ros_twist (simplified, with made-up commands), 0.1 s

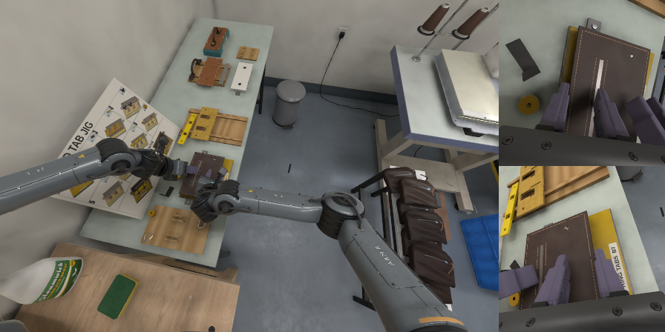R 479 146 874, 73 8 -68, -16 -95 -28, 35. L 497 248 873, 29 -32 -90, -15 -95 29, 35. Base. Camera 220 2 1550, 41 2 -91, 4 -100 0

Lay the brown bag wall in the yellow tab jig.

right_twist: {linear: {x: 0.004, y: -0.005, z: -0.021}, angular: {x: 0.00, y: 0.00, z: 0.00}}
right_gripper: {position: 0.034}
left_twist: {linear: {x: 0.000, y: -0.003, z: -0.025}, angular: {x: 0.00, y: 0.00, z: 0.00}}
left_gripper: {position: 0.034}
cmd_vel: {linear: {x: 0.000, y: 0.000}, angular: {z: 0.00}}
